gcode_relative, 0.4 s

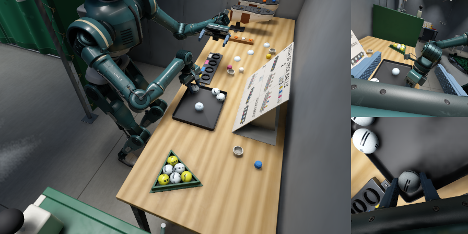R 446 18 29, 26 17 -95, -43 -86 -27, 41. L 480 130 249, 0 -100 -7, -100 -1 3, 110. Base. Camera 690 -840 794, -25 61 -75, 92 38 0

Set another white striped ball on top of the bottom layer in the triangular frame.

T1 G91 G1 X4.0 Y-24.6 Z67.9 A-0.9 B-0.4 C0.6 S37.2
